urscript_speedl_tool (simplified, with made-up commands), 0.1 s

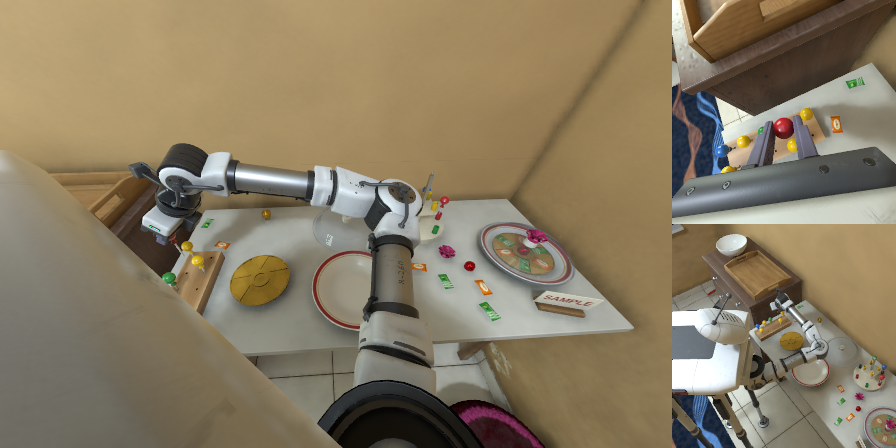R -380 369 351, -60 79 10, 17 0 99, 25. Base. Head 34 44. Camera 1333, 0 69 72, 100 0 0

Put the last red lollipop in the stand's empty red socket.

speedl(in_tool([-0.146, 0.108, -0.150, -0.41, -0.01, 0.60]), a=5)
rq_move(208)
set_base([0.000, 0.000, 0.00])
set_head([0.00, 0.00])
